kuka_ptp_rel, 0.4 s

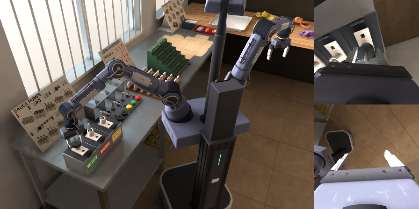R joints 42 -6 -20 87 -11 80 -62, 182 -566 377, 0 0 -100, 0 -100 0, 110. L joints 75 39 -42 63 33 68 85, 1 749 168, 0 0 -100, -33 95 -1, 55. Torso joints 579. Base. Camera -1102 655 1232, 75 -24 -62, -30 -95 0

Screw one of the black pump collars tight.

L: PTP_REL {A1 -3.34, A2 2.03, A3 -7.74, A4 0.48, A5 6.24, A6 1.41, A7 42.32}
